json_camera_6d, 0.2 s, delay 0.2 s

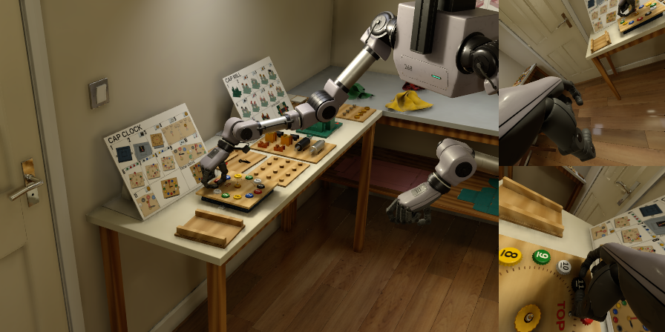R -128 73 2203, -2 91 41, -83 21 -51, 13, tips 15 26 109, 22 63 110, 5 45 63, -12 43 55, -28 40 51. L 435 164 1693, 0 91 42, 100 0 1, 28, tips 16 -17 109, 24 -76 110, 5 -43 74, -11 -40 65, -27 -38 59. Base. Camera 1037, 0 -91 -42
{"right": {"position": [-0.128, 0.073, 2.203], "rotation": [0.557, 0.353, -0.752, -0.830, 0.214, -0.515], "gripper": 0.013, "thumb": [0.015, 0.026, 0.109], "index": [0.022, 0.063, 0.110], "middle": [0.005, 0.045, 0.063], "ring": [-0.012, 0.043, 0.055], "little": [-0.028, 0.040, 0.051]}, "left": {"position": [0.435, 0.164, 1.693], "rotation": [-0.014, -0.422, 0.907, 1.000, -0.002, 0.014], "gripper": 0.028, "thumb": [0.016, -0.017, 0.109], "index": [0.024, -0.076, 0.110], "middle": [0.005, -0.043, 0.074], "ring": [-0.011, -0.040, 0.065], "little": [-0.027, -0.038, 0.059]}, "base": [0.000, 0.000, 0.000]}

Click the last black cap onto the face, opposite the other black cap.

{"right": {"position": [-0.127, 0.073, 2.203], "rotation": [0.556, 0.353, -0.752, -0.831, 0.213, -0.514], "gripper": 0.015, "thumb": [0.015, 0.025, 0.109], "index": [0.022, 0.064, 0.110], "middle": [0.005, 0.045, 0.063], "ring": [-0.012, 0.042, 0.056], "little": [-0.028, 0.039, 0.051]}, "left": {"position": [0.435, 0.163, 1.693], "rotation": [-0.013, -0.422, 0.907, 1.000, -0.002, 0.014], "gripper": 0.028, "thumb": [0.016, -0.018, 0.108], "index": [0.024, -0.076, 0.110], "middle": [0.005, -0.043, 0.074], "ring": [-0.012, -0.040, 0.066], "little": [-0.027, -0.038, 0.059]}, "base": [0.000, 0.000, 0.000]}
